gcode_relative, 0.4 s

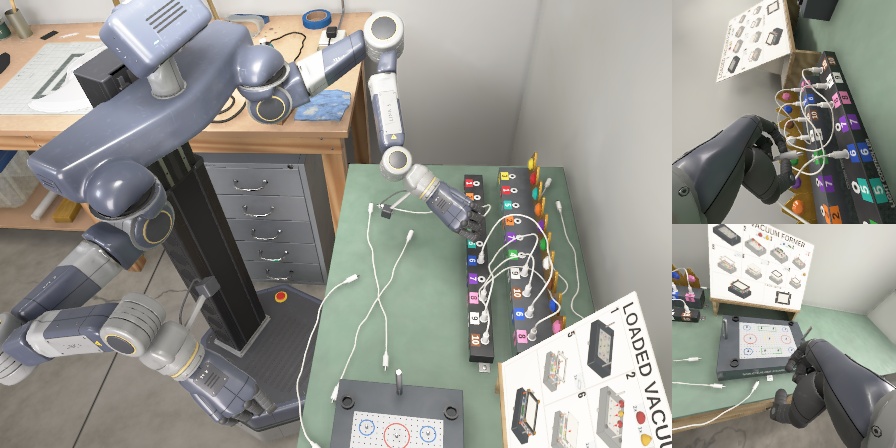R 439 -353 258, 5 26 -97, 98 -17 0, 17, tips 17 25 106, 17 69 108, 6 44 74, -10 40 66, -21 40 60. L 609 219 151, 60 46 -66, -71 68 -17, 1, tips 18 -34 107, 21 -55 108, 7 -45 63, -10 -43 56, -22 -42 51. Base. Camera 792 -530 1032, -41 53 -74, 85 51 -11

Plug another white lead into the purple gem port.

T1 G91 G1 X-0.1 Y0.4 Z0.2 A0.0 B0.0 C0.0 S16.9
T2 G91 G1 X57.4 Y72.4 Z-20.4 A13.7 B-6.0 C-9.7 S0.3
